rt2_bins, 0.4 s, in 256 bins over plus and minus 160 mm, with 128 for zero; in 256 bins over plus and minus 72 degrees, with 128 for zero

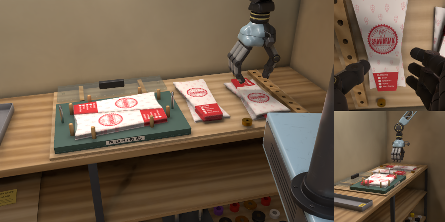R 683 161 109, 0 1 -100, -18 98 1, 71, tips 0 -48 176, 30 46 178, 0 46 178, -30 46 178. Camera -432 396 582, 87 4 -49, 4 -100 -1

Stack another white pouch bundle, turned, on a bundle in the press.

0 129 123 113 128 128 128 137 128 128 128 128 128 128 128 128 128 128 128 128
